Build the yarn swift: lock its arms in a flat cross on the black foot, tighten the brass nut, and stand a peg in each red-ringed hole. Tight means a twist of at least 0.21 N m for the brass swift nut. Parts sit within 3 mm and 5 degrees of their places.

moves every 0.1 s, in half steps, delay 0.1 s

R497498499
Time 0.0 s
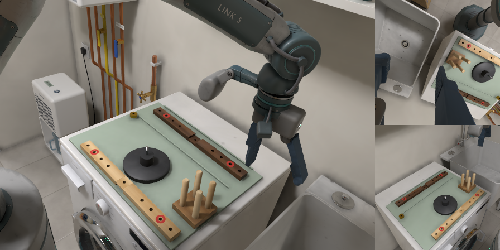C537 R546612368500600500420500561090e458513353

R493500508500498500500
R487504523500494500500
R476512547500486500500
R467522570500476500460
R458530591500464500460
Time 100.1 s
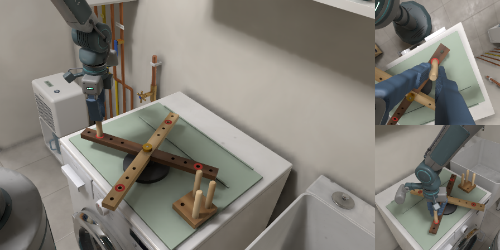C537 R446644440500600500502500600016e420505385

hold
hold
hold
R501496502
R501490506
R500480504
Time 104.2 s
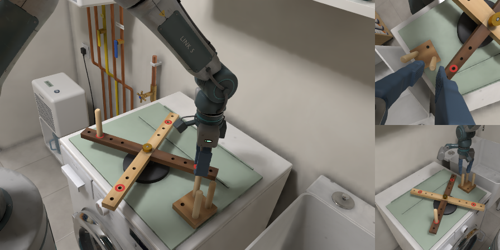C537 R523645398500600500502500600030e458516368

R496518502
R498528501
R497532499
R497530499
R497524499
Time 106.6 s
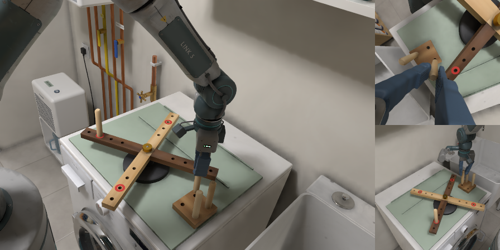C537 R523646397500600500502500600016e458516368

R474440569
R464446592
R458458607
R456466612
R457476614
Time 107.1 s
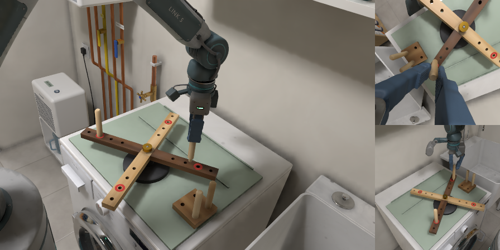C537 R516632415500600500502500600016e450512374

R455482615
R456490617
R456494617
R457502614
R459508609
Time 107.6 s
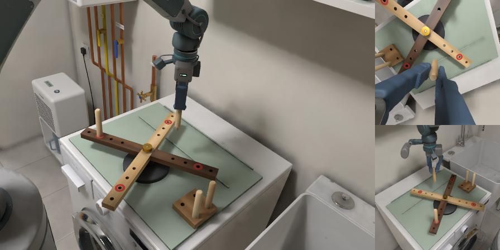C537 R506629445500600499502501600016e446517387

R465518587
R475526563
R486530533
R495528512
R500516500
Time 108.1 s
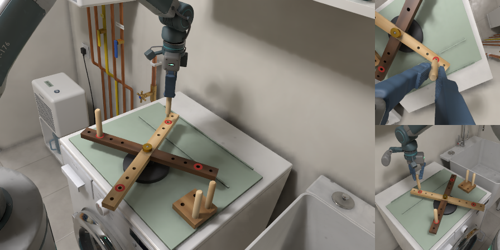C537 R498633465500600500502500600016e445524399

hold
hold
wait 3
R500498496
hold
hold
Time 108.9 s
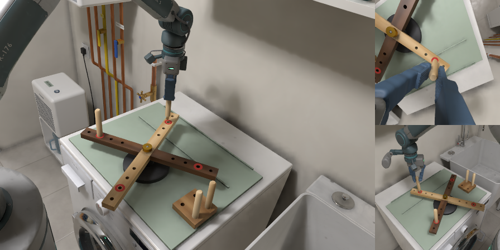C537 R498637466500600500502500600016e446525400

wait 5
R499494498
R499496498
R499502498
R499508498
R499510498
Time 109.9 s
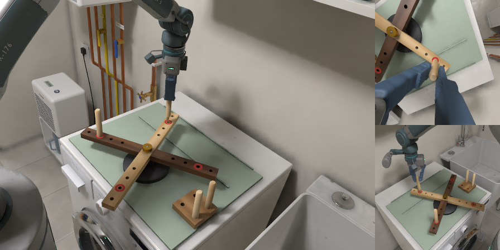C537 R498637466500600500502500600016e446525400

R499508498
R498508496
R497508499
R497508499
R497506499
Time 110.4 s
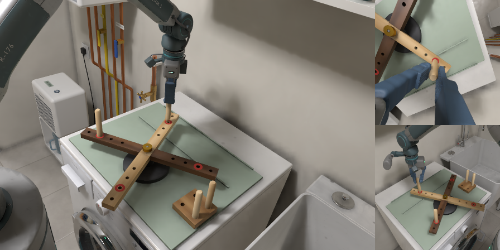C537 R499640466500600500502500600016e447526401

hold
R499498498
hold
hold
hold
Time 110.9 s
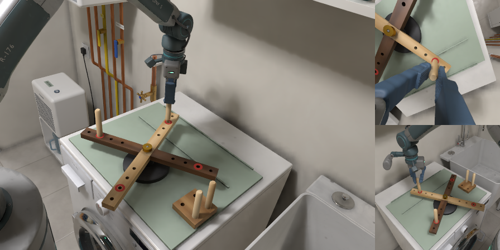C537 R499640466500600500502500600016e447526401

hold
hold
R497498499500500500514
hold
hold
hold
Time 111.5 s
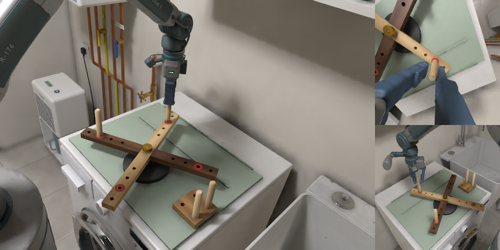C537 R498640466500600500502500600030e447526401

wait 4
R498494501
R499490503
R499478503
R498466501
R499454498
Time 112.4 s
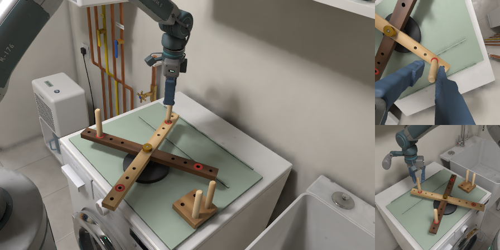C537 R498638466500600500502500600030e447526401

R499450494
R506454477
R511466453
R519478422
R525488400
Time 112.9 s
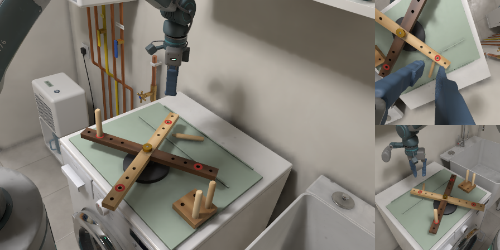C537 R500627462500600500502500600030e444521395

R530496384
R532504378
R532508378
R533512380
R531514381
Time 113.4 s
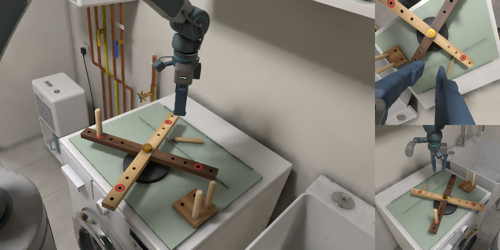C537 R508627434500600501502499600030e445513380

R530518379
R530522379
R531524381
R530528384
R528532387
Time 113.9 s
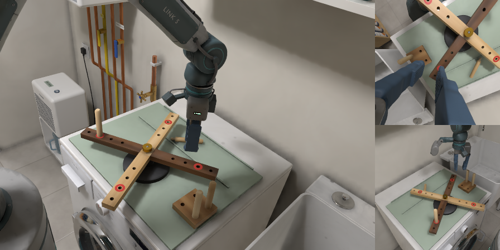C537 R516633403500600501502499600030e449510368

R525538403
R519540422
R511536453
R502530478
R499516494
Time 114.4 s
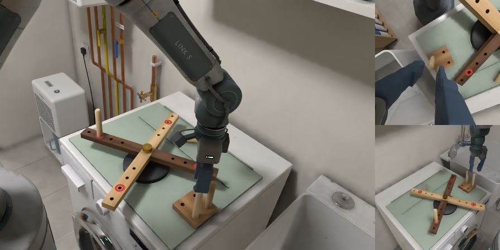C537 R523643380499600501502499600030e456512360

R497504499499500498500
hold
hold
hold
hold
R496498502
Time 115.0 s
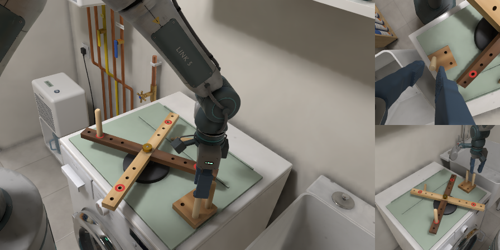C537 R523645380500600500502500600030e457513360

hold
hold
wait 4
R497506499
R497518499
R497528499
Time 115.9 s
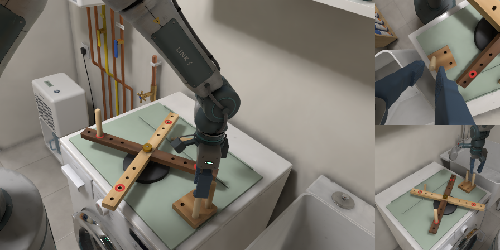C537 R523645380500600500502500600030e457513360

R497532499
R497530499
R497526499
R498516496
R498510492
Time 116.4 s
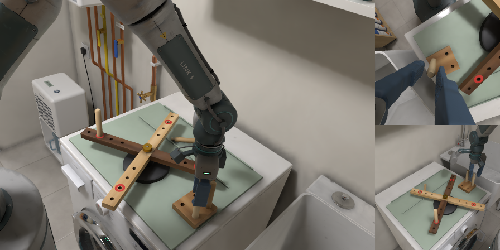C537 R523653380500600500502500600030e462517361

R498504492
hold
hold
R496496500500500500470
hold
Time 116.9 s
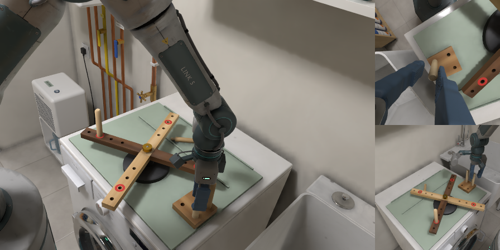C537 R523655379500600500502500600030e463518361

hold
hold
hold
hold
R498482501
R497464499
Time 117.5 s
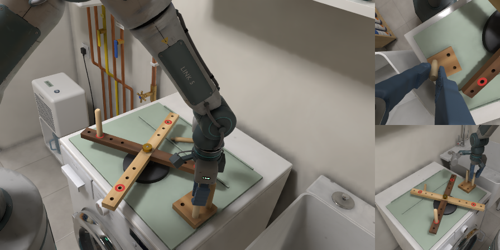C537 R522655379500600500502500600016e463518361

R497446499
R491438500
R473436505
R447442508
R413450515
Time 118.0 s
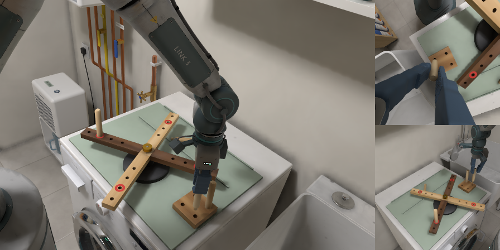C537 R521643379500600500502500600016e455511359

R390456519
R374466523
R369474523
R371484522
R377492521
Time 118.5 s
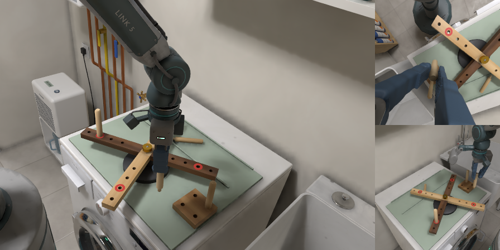C537 R494633384501600500502500600016e432500357

R396504518
R423512514
R456520508
R481522503
R493516499
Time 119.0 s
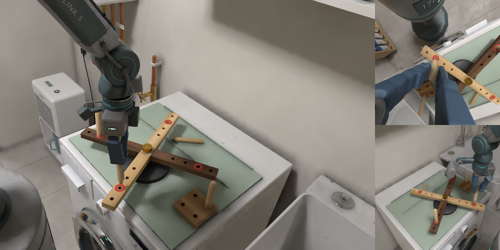C537 R471635388501600500502500600016e419497355

hold
hold
hold
hold
R500498500
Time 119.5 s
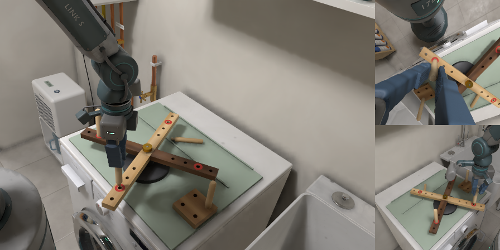C537 R470637388500600500502500600016e421497356

hold
hold
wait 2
R499502498
R500504500
R500506500
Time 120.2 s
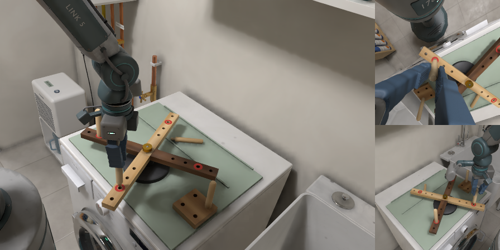C537 R471637388500600500502500600016e421497356

R500506500
R499508498
R497508499
R497508499
R497508499
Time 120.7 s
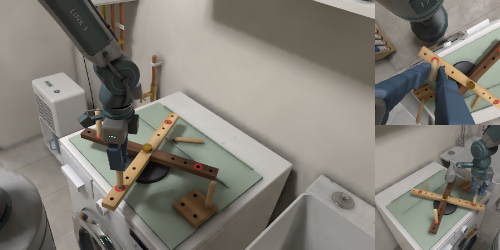C537 R471640388500600500502500600016e423498358

R500510500
R500510500
R498508501
R497508499
R497508499
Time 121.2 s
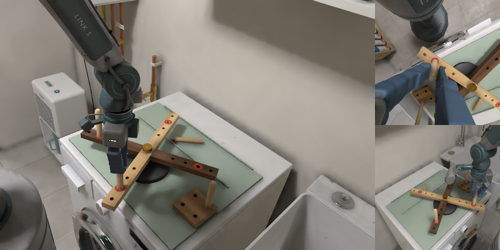C537 R471642388500600500502500600016e426499359

R497510499
R497498499
hold
hold
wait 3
R498498501500500500514
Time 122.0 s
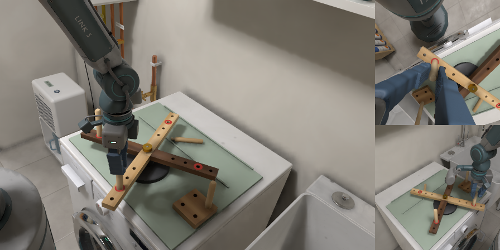C537 R471643388500600500502500600016e426499360

hold
hold
R499498498
hold
hold
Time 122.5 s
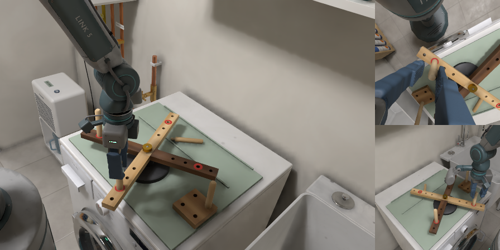C537 R471643389500600500502500600030e427499360

hold
R497494504
R497490506
R497476504
R498462501
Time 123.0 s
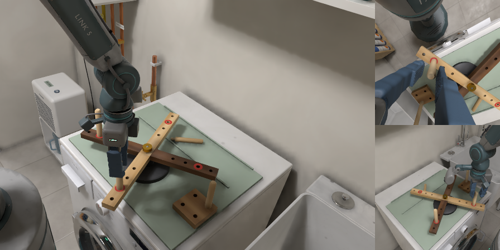C537 R471642389500600500502500600030e426499360

R499450498
R506446499
R533452498
R565464499
R598482497
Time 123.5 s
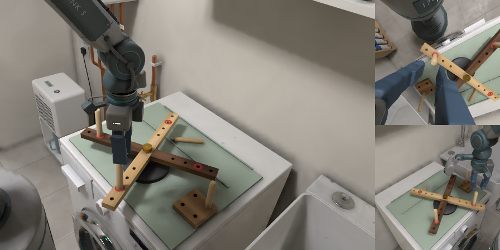C537 R476630389500600500502500600030e419497355

R622494498
R632506497
R632516497
R631524495
R627532495
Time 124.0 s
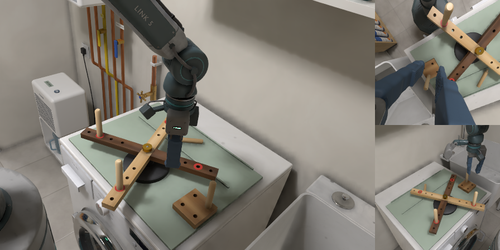C537 R507632389499600500502500600030e439503360

R614542496
R593548500
R557544501
R525536500
R506520499
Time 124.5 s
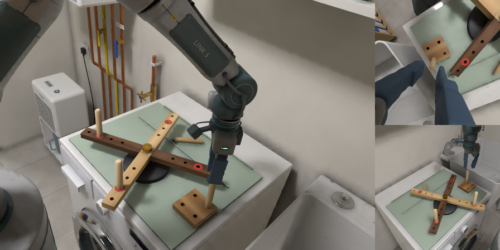C537 R531643389499600500502500600030e461517364

R499508498
hold
hold
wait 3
R498506501
R498518501
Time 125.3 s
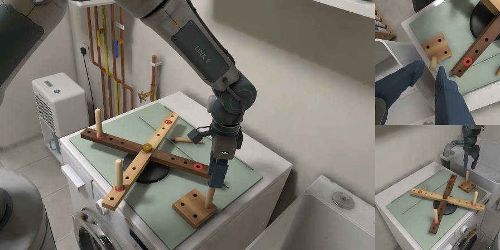C537 R532645388500600500502500600030e463518364

R498528501
R496532502
R496530502
R497526499
R497518495
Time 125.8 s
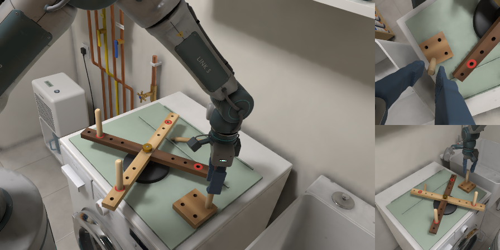C537 R532652389500600500502500600030e466521366

R497512490
hold
hold
hold
R497498499499500498470
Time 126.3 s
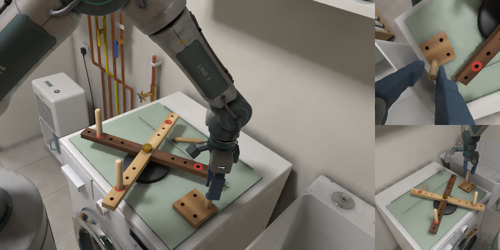C537 R532655388500600500502500600030e468523366

hold
hold
hold
hold
hold
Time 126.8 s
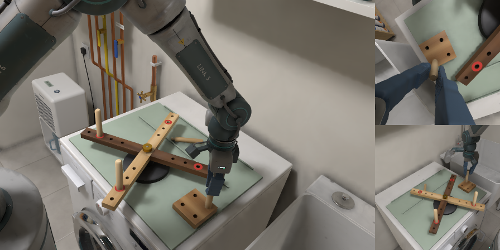C537 R532655388501600500502500600016e467523366

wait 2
R497480499
R497462499
R496440500
R494430506
R490424528
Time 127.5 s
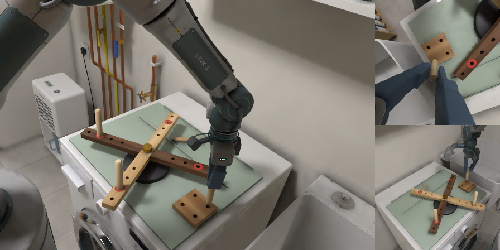C537 R532647388501600500502500600016e464520365

R481428553501500502500
R472440583
R466456600
R469478594
R475500572
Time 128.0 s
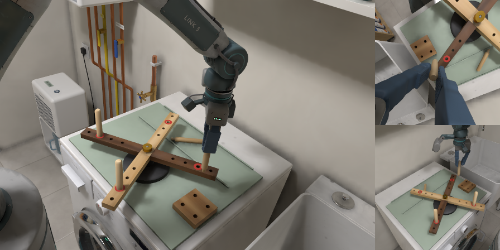C537 R526633406500600500502500600016e456514369

R485516540
R491524516
R495516503
hold
hold
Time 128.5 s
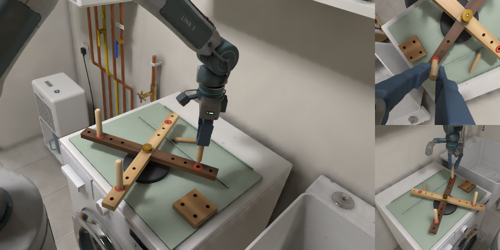C537 R524637414500600500502500600016e456517374

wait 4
R498498501
R500502500
R500506500
R500506500
R498506501
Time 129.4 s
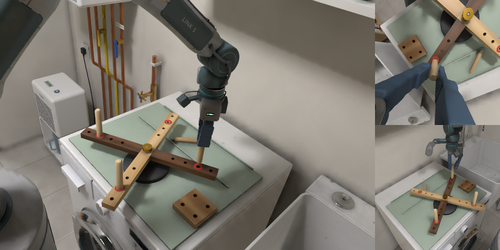C537 R524638414500600500502500600016e456517375

R497506499
R496508500
R497508499
R497508499
R497508499
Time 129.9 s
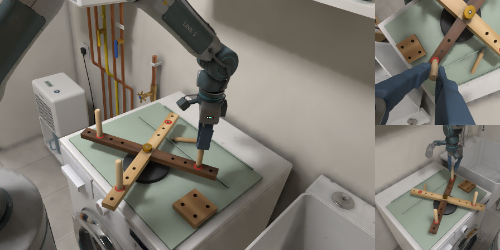C537 R524640414500600500502500600016e458518375

R497508499
R497508499
R497508499
R497508499
R497508499
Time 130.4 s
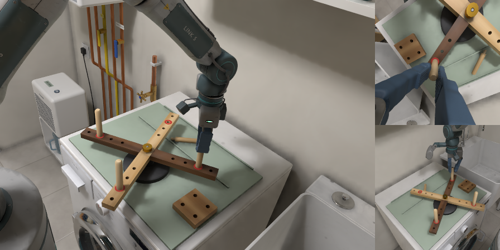C537 R524643414500600500502500600016e459519376

R497508499
R497498499
hold
hold
hold
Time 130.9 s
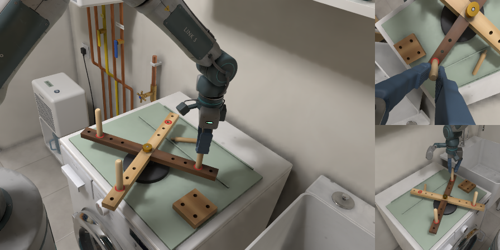C537 R524644414500600500502500600016e459520376

hold
hold
R497498499500500500514
hold
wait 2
R496496502
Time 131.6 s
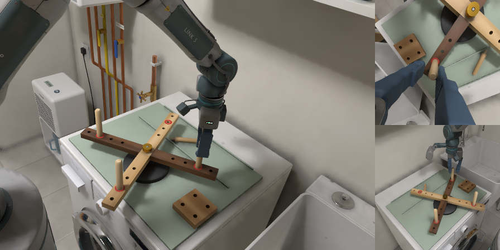C537 R524644414500600500502500600030e459520376

R496492505
R497488506
R497478504
R498468501
R497454499
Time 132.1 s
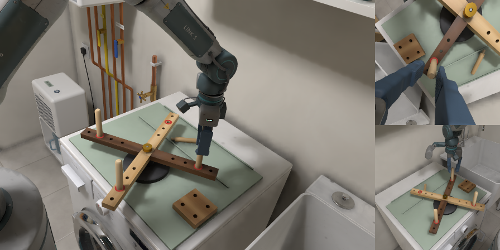C537 R524642415500600500502500600030e458519376

R495448498
R490454494
R484466488500500500540
R480470484500500500540
R474472478500500500540
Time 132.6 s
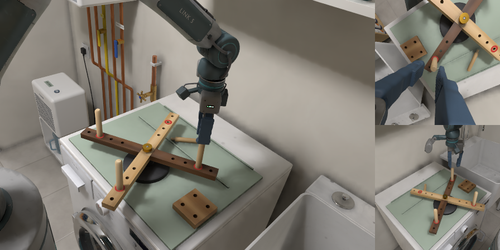C537 R523632414500600500502500600030e453514373

R467478472499500498540
R459486463500500500531
R451488456
R447488452
R453488459
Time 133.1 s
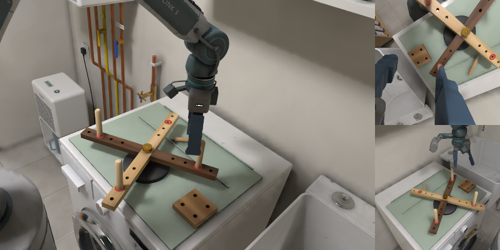C537 R515627406500600501502499600080e445508367

R466492471
R483496486
hold
hold
R497496499
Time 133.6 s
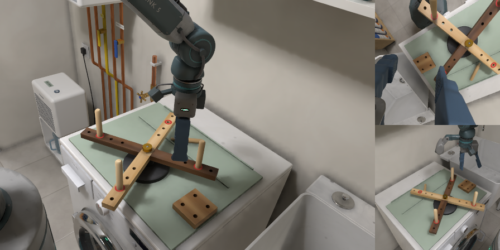C537 R508626399500600501502499600080e440504363

hold
hold
hold
R496496497
hold
hold
